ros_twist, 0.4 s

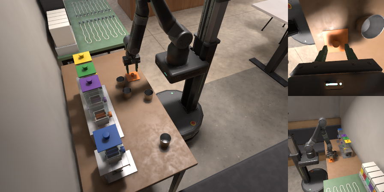R 369 -74 64, 2 1 -100, 100 -7 2, 52. Base. Camera 652 853 912, -24 -61 -76, -92 39 -1

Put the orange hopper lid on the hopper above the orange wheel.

twist: {linear: {x: 0.003, y: 0.002, z: -0.077}, angular: {x: 0.00, y: 0.00, z: 0.00}}
gripper: {position: 0.052}
cmd_vel: {linear: {x: 0.000, y: 0.000}, angular: {z: 0.000}}
